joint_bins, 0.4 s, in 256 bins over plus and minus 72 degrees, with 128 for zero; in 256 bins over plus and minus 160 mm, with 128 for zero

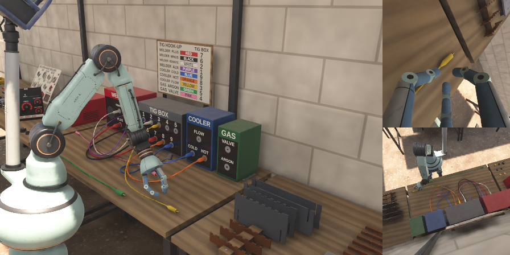R joints 18 27 134 91 -36 39, 301 -268 67, -3 -64 -77, -87 -36 34, 28, tips 0 -22 146, 20 11 146, -19 11 146. Torso joints 276. Base. Camera -507 -1253 782, 66 67 -33, 71 -70 1

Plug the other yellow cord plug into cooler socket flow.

134 141 123 102 125 146 51 128 128 128 128 128 128 128 128 128 128 128 128 128
